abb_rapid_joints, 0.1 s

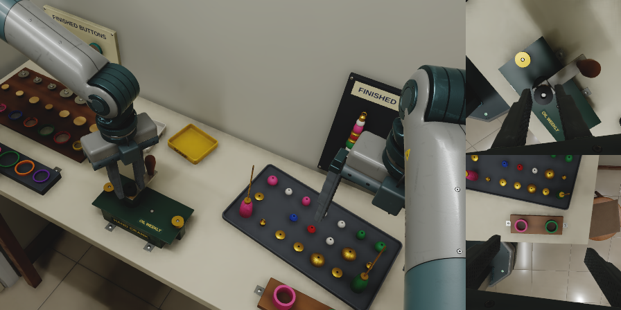R joints 143 58 -115 86 -64 113 -153, 523 -474 292, 0 0 -100, 0 -100 0, 128. L joints 133 8 -118 108 129 -63 148, 483 -30 98, 0 0 -100, 94 -35 0, 35. Torso joints 560. Camera 136 -456 822, 57 32 -76, 55 -83 7
T_ROB_R: MoveAbsJ [143.0,57.6,-114.9,85.8,-64.4,112.8,-152.8], vmax, fine, tool0;
T_ROB_R: g_MoveTo 128.0;
T_ROB_L: MoveAbsJ [132.6,8.0,-118.3,107.7,128.7,-62.7,148.3], vmax, fine, tool0;
T_ROB_L: g_MoveTo 35.3;
Set_torso [560.2];

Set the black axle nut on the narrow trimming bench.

T_ROB_L: MoveAbsJ [132.2,8.2,-117.8,107.7,128.2,-63.1,146.0], vmax, fine, tool0;
T_ROB_L: g_MoveTo 41.4;
